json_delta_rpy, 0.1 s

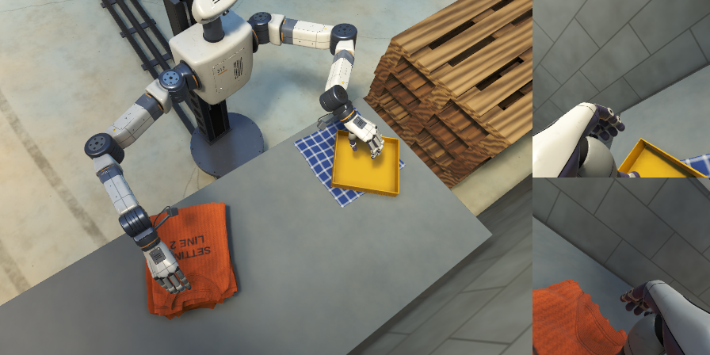R 614 -621 954, 36 -3 -93, 92 -16 36, 88, tips 15 -8 124, 21 100 126, 4 90 125, -12 90 121, -27 88 110. L 728 112 1002, 42 5 -91, -90 -12 -42, 60, tips 15 -9 124, 21 -84 125, 4 -84 125, -12 -85 122, -28 -87 109. Base. Camera 881 -526 2006, -28 29 -91, 68 73 2

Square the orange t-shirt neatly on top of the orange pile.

{"right": {"position": {"x": 6.5, "y": 14.4, "z": -4.8}, "rotation": {"roll": -0.6, "pitch": 1.7, "yaw": 3.1}, "middle": {"middle_x": 0.0, "middle_y": -1.6, "middle_z": 0.0}, "ring": {"ring_x": 0.0, "ring_y": -1.7, "ring_z": 0.0}}}
